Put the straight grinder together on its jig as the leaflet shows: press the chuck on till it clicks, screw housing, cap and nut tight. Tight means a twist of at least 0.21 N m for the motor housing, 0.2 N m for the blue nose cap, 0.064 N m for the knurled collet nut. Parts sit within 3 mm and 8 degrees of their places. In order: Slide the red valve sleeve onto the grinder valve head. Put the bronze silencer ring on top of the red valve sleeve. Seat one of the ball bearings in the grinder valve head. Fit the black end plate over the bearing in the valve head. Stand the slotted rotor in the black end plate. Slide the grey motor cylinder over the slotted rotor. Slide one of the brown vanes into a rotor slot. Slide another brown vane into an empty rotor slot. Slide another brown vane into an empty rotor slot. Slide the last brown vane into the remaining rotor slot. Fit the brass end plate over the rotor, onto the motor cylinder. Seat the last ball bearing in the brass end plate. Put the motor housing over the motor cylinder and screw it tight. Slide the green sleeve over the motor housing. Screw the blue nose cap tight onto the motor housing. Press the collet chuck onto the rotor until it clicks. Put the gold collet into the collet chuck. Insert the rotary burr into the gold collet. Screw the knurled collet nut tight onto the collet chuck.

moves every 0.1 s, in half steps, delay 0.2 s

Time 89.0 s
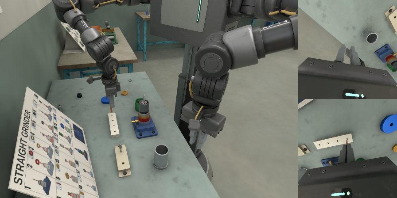C534 R457631433500600499473501596002e415527462 L538611350500600500428500570018e584511326

R500472500
hold
hold
hold
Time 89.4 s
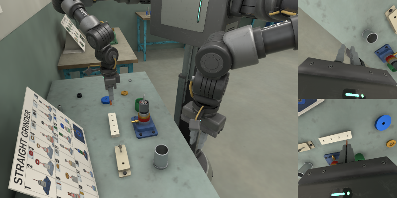C534 R457624433500600499473501596002e415520462 L538611350500600500428500570018e584511326

B497500500
B488500500
B475500500
B462500500
